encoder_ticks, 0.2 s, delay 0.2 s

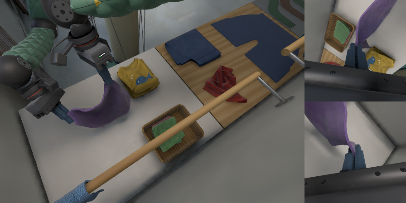R joints 25 11 -15 100 38 -84 -69, 851 -91 272, 42 50 -76, 90 -8 44, 3. L joints 89 30 -98 107 67 -92 34, 767 56 391, 27 24 -93, -65 -67 -36, 3. Torso joints 933. Base. Camera 1031 163 798, -42 6 -91, 4 100 5
2332,2170,1872,3185,2477,1089,1265,3,3057,2390,929,3271,2812,1001,2436,3,933,0,0,2048

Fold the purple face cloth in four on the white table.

2341,2230,1833,3225,2473,1064,1188,0,3043,2386,894,3320,2742,1002,2438,2,934,0,0,2048
